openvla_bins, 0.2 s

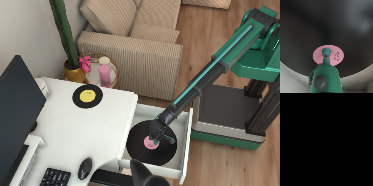R 93 293 1511, 0 60 80, -21 78 -59, 40. Camera 1949, 0 -60 -80

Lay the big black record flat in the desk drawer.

128 125 124 128 128 128 255
